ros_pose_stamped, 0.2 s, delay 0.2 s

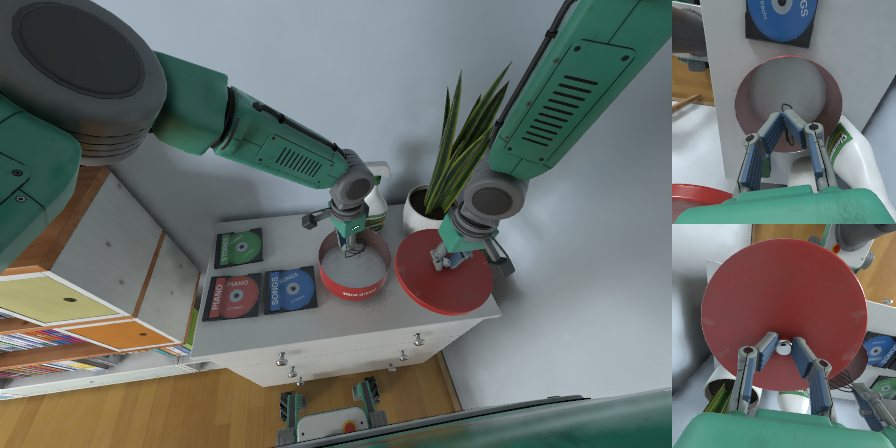R 348 -278 215, 0 0 -100, 1 100 0, 18. L 460 -87 160, 0 0 -100, 94 35 0, 2. Base. Head -9 52. Camera 119 -14 684, 61 -9 -79, -15 -99 0
right_pose: {position: {x: 0.3480, y: -0.2782, z: 0.2148}, orientation: {x: -0.005, y: -1.000, z: 0.001, w: 0.000}}
right_gripper: {position: 0.0185}
left_pose: {position: {x: 0.4596, y: -0.0871, z: 0.1596}, orientation: {x: -0.571, y: -0.821, z: -0.001, w: 0.001}}
left_gripper: {position: 0.0017}
base: {forward: 0.0000, left: 0.0000, turn_left: 0.000}
head: {pan: -0.150, tilt: 0.902}

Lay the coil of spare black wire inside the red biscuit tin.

right_pose: {position: {x: 0.3479, y: -0.2781, z: 0.2155}, orientation: {x: -0.005, y: -1.000, z: 0.002, w: 0.000}}
right_gripper: {position: 0.0006}
left_pose: {position: {x: 0.4589, y: -0.0889, z: 0.0891}, orientation: {x: -0.571, y: -0.821, z: -0.001, w: -0.001}}
left_gripper: {position: 0.0000}
